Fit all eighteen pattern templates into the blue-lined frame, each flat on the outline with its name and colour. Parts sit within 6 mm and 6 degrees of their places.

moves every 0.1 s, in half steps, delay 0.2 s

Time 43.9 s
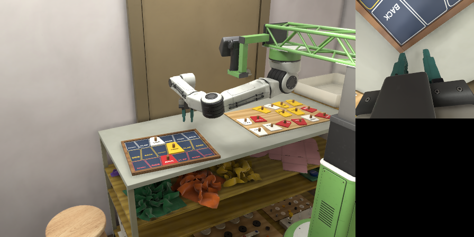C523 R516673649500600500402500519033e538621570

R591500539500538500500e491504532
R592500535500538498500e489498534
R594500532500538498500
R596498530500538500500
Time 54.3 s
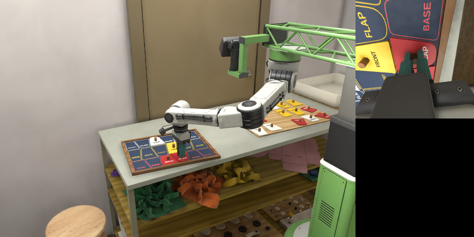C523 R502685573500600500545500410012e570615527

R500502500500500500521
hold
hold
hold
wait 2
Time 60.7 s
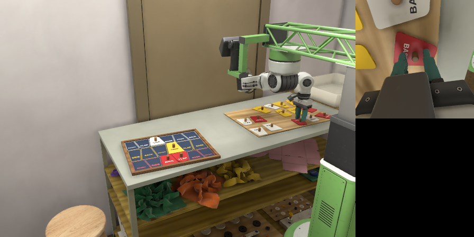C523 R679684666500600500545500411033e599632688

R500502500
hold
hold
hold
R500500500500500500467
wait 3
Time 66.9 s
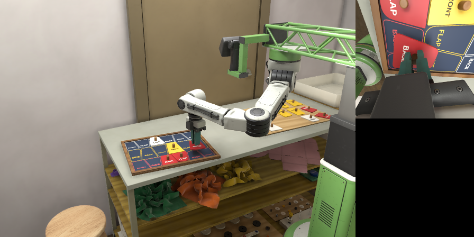C523 R520677584500600501443500582012e577622524

hold
hold
R500498500
hold
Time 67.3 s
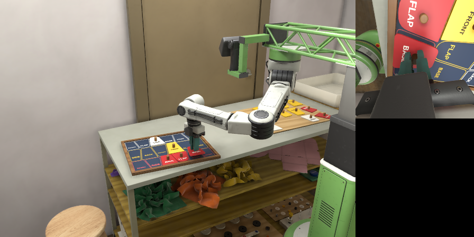C523 R518680578500600500435500576012e580624523

R500502500
R500510498
R498520498
R498522498
R500520500
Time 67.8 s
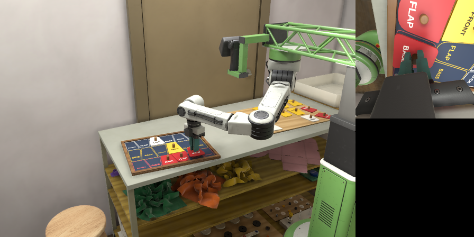C523 R518681578500600500436500577012e580624523

R500514500
R500508500
hold
hold
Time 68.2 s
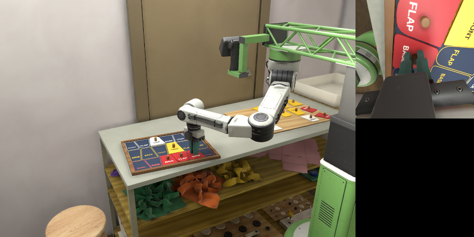C523 R518685578500600500436500577012e580627524

R500500500500500500521
hold
hold
hold
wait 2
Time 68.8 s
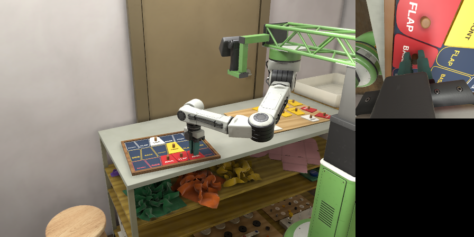C523 R518685578500600500436500577019e580627523

hold
hold
R500490500
R500476502
R503462510500502500500
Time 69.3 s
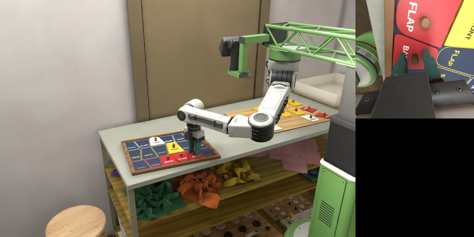C523 R518685578500600500436500577033e580627524

R509454521500504500500e488472500
R521456547500512500500
R531462574500518500500
R540478593500522500500
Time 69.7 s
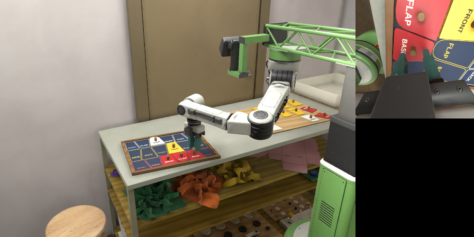C523 R519678580500600500437500577033e579623523

R546492600500524500500e450502534
R552498601500524500500e447502538
R553498599500524500500e444504545
R557500599500524500500e441508553
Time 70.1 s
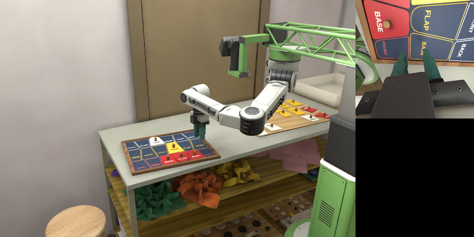C523 R527673599500600500449500586033e570622528

R559500598500524498500e438508560
R563500596502524498500e439508568
R567500593502526500500
R570500589500526500500
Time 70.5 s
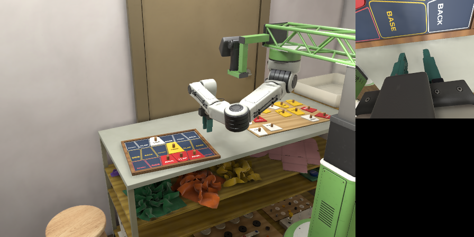C523 R539673620500600499466500594033e557623540

R572500586500524500500
R575500584502524500500e449508601
R581498581502524500500e447484605
R584498576500524500500e449468615
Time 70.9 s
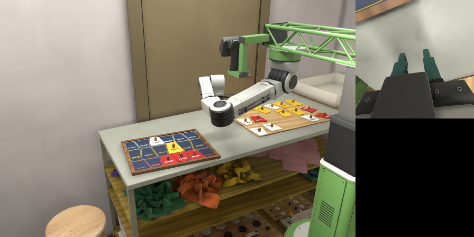C523 R554673639500600500484500599033e545625558

R588500572500526500500e460482623
R589500567500526498500e472500626
R593500565502524498500
R598498560502524500500
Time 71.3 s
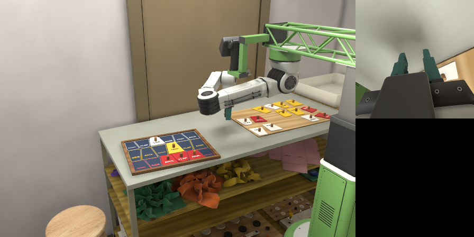C523 R572673656499600500502500600033e534621583

R601498553500524500500
R603500549500524500500e517504641
R604500545500524500500
R605500539500526500500
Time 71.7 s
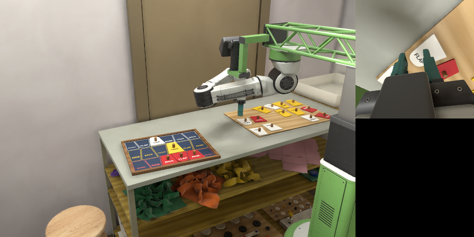C523 R593673668500600500520500598033e533624612

R608500534502526498500
R610500530502524498500e561502622
R611498526500524500500
R612498519500524500500
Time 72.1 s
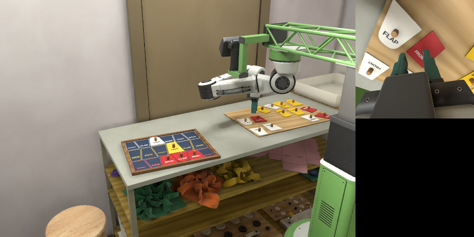C523 R615673677500600500538500592033e542625642

R613500513500524500500
R613500509502524500500
R612500507502526498500e599500582
R613500501500526498500e604494575
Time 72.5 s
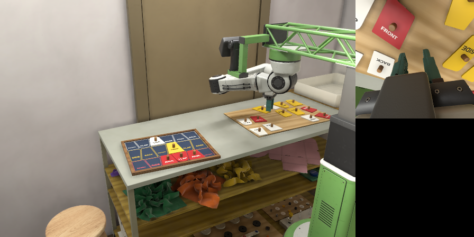C523 R640673681499600500554501584033e560625667

R613500497500524500500e609492568
R615500495500524500500
R612502491500524498500
R611508487502524498500
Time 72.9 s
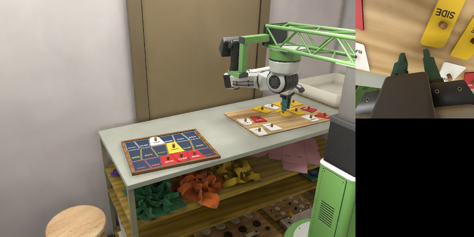C523 R664673682499600500569501573033e582625683

R607512486502524500500e609498528
R593516486500520500500e596500518
R575518487500516498500e574502509
R547514491500510498500
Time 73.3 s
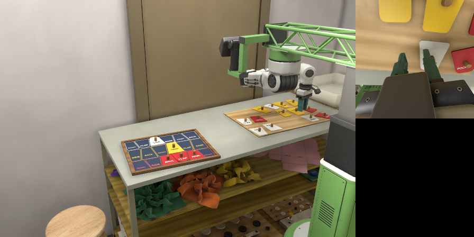C523 R688675679499600500581500559033e607625692

R524508496500506500500
R508504499
R502502500
hold
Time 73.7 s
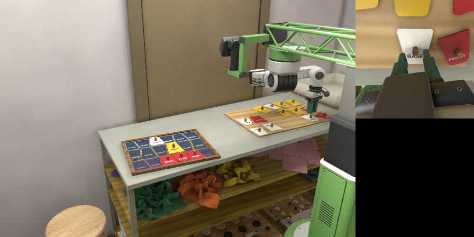C523 R699678678499600500585501552033e619625693

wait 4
R500500498
hold
hold
hold
R498508500
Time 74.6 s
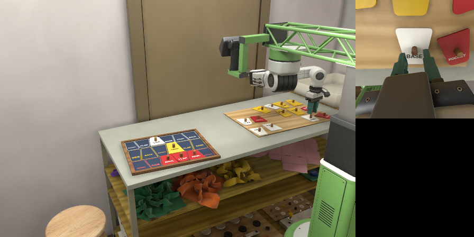C523 R699678677500600500586501552033e619626693

R498518500
R500528500
R500530500
R500524500
R500514500
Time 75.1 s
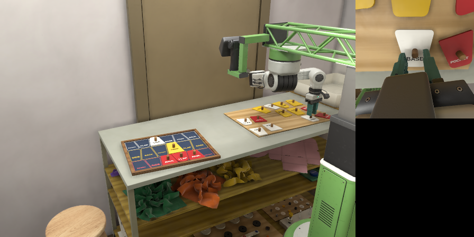C523 R699682677500600500586501552033e618628692

R500506500
R500502500
hold
hold
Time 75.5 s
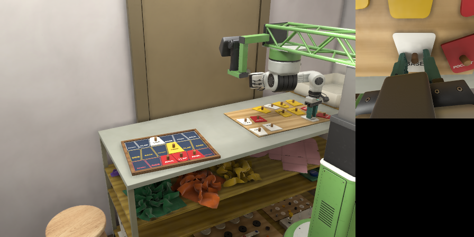C523 R699686677500600500586501552033e618630692

R500500500502500500467
hold
hold
hold
hold
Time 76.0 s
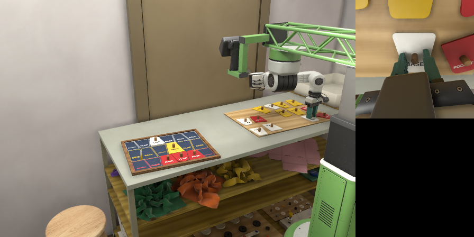C523 R699686677500600501586500552031e618630692

hold
hold
hold
R500488500
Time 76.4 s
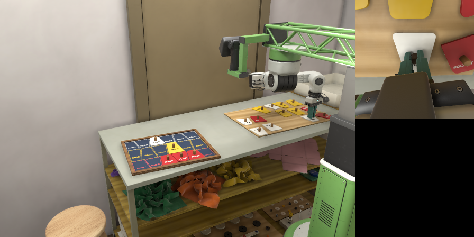C523 R699686678500600501586500552012e618630692

R498474498
R490462500
R478454501e479476505
R450454504e450470504
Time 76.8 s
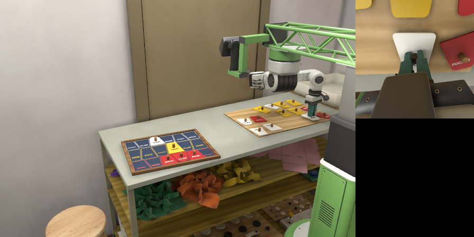C523 R699682677500600501586500552012e618629692

R420460506
R400476505498502500500
R391490504
R389500503e385498461
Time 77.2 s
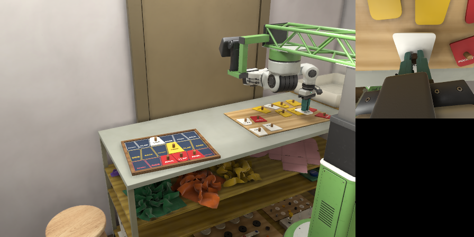C523 R686673678500600501586500552012e608624692

R387500501e381494451
R388500497e386494442
R388500495e387496432
R388498495e389494422
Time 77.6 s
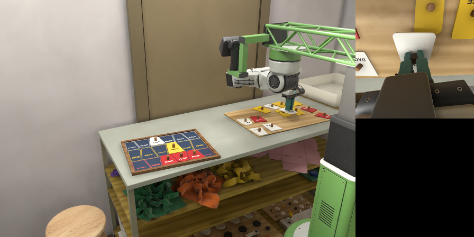C523 R662673679500600500586500551012e583624684

R388498493e396490413
R389500490500502502500
R389500488
R389498486
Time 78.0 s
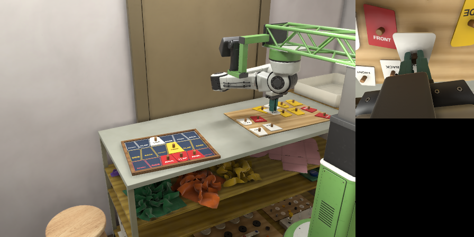C523 R638673678500600500586500551012e559622667

R390498484
R390500480e438482374
R390500480e448478372
R390500478500502500500e460482369
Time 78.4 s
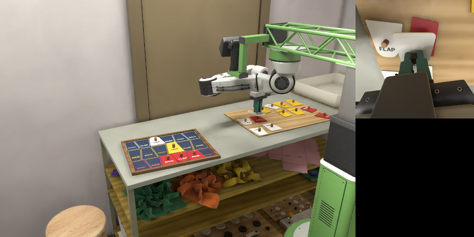C523 R614673675500600500587500550012e541621642

R391500476e472486371
R393498472e483484377
R393498472e495496385
R392498470e504504390
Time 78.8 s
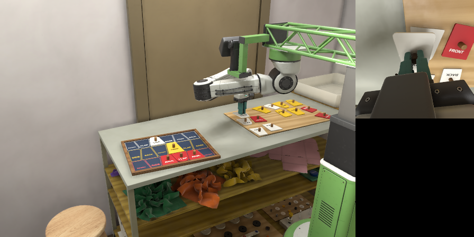C523 R590673670500600500587499549012e532617614

R394500468e509504398
R395500463e514506407
R395500463e518506418
R395498461498502500500e517496425
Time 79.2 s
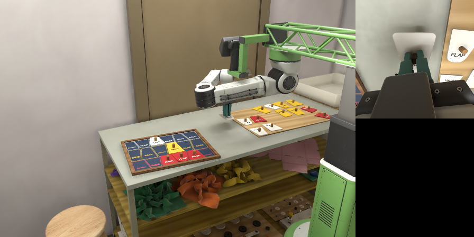C523 R567673663500600501587499549012e532617590

R397498459e516488435
R396500457e516488445
R398500455e517488449
R398498453500502502500e517492453
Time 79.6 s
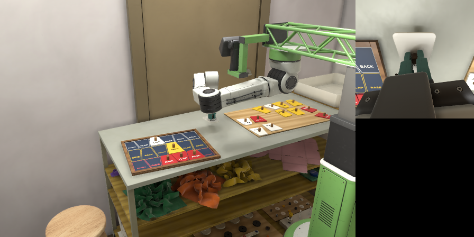C523 R545673654501600500587499549012e536617574

R399498450e516490459
R401500450e513492468
R403500448e511494476
R403500446e507492483
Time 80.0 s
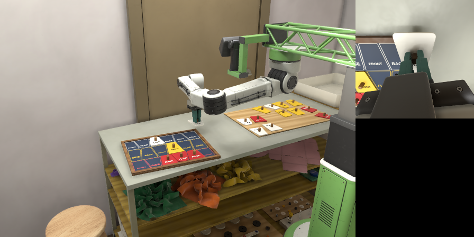C523 R523673644500600500588500548012e539615564

R403502444e506494487
R404510444e505500491
R410518443500502502500e502504498
R423522449e500508502
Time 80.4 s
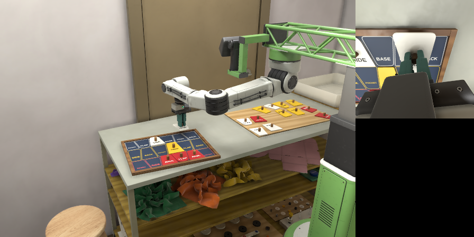C523 R502674632501600500588500548012e541613560

R439522459e497508507
R460520476
R480514489
R493506497
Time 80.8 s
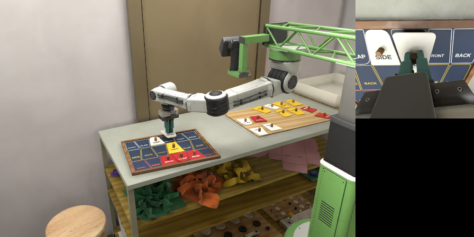C523 R486678622500600500588500547012e541615560

hold
hold
hold
hold
R502512502
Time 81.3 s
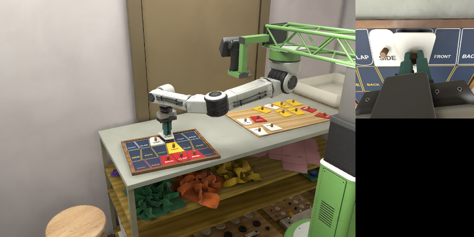C523 R484680621500600500588500547012e541616561

R502522502
R502524502
R500518500
R500514500
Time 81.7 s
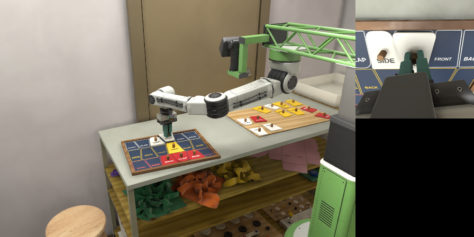C523 R485683621500600500588500547012e541617561

R500508500
hold
hold
R500502500500500500521
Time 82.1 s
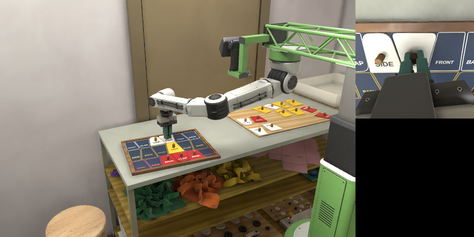C523 R485685622500600500588500547012e541619562

hold
hold
hold
hold
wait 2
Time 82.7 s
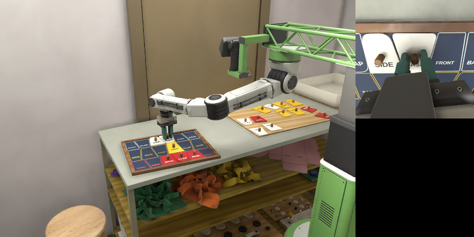C523 R485686622500600500588500547029e541620562

hold
R500488500
R502474500
R509460503
R522454509500502500500e500468490
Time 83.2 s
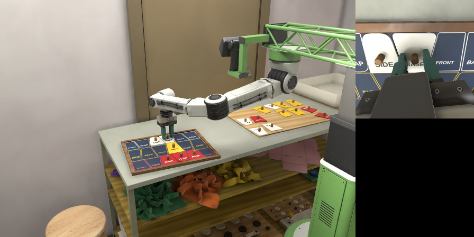C523 R485685622500600500588500547033e541619562

R546456521500506498500
R570462532500508498500
R587478541500510500500
R596490544500510500500e505498491
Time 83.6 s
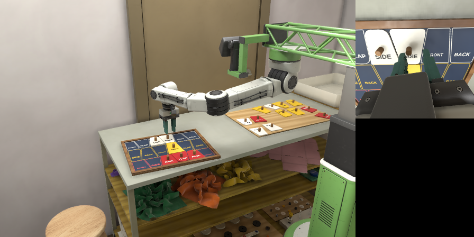C523 R490676624500600500589500545033e542614559

R600498546500510500500e502500498
R600500546500512498500e498502502
R600500546500512498500
R600500546500512498500
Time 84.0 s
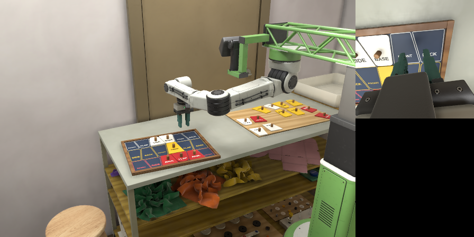C523 R509673633499600500592501539033e543613557

R600500546500510500500
R598500546500510500500e484504531
R598500546500512498500e480502543
R600500544500512498500e479506550
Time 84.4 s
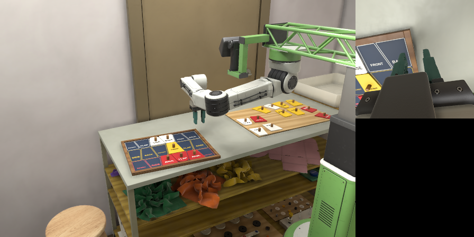C523 R531673643499600500595501531033e541615561

R602500543500512498500e478510556
R600498544502512500500e480512566
R600500544502510500500e479510578
R600500544500510498500
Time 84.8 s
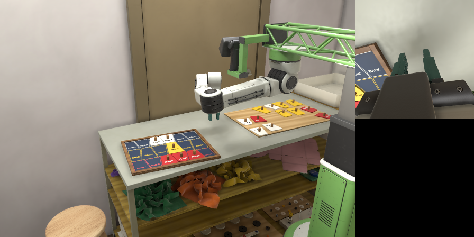C523 R552673652500600500597500522033e537616571

R600500544500512498500
R600498544500512500500
R602498543500512500500
R601500541500512500500e503506625
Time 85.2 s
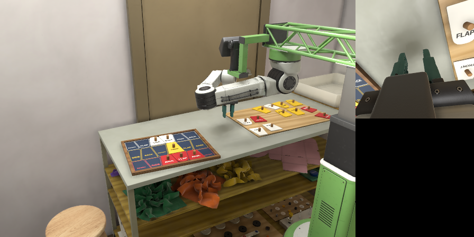C523 R574673661500600500599500514033e532618590

R599500542500510500500
R599500542500510498500
R601500541500512498500
R601498541502512500500
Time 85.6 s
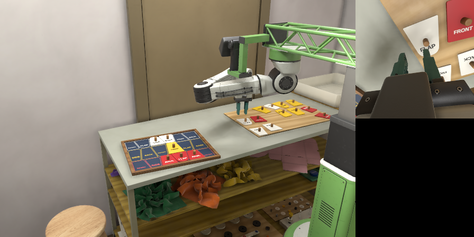C523 R595673670499600500600501506033e533620617

R601498541502512500500e553502623
R601500541500510500500
R601500541500510500500
R601500539500512498500
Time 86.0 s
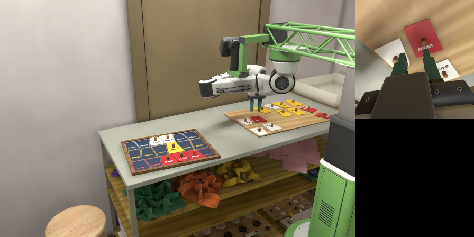C523 R617673679500600500600500497033e543623645

R601498539500512498500e581500591
R601498539502512500500e584496584
R601500539502512500500e591494577
R601500539500510500500e591494569
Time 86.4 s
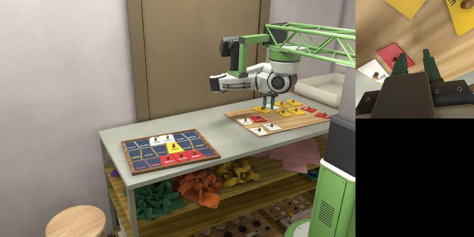C523 R639673688500600499599500489033e560623667

R601500539500510500500
R601502539502512498500
R601508537502512498500
R596512536502510500500e593496537
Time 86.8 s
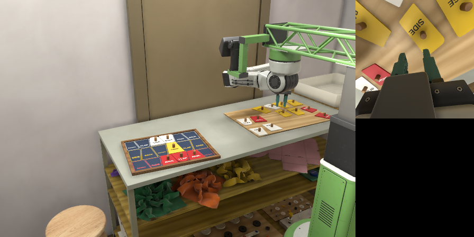C523 R661673696499600499598501481033e580622683

R584516532502508500500e583496528
R567518526502508500500e567500518
R541516518
R522510509500502498500
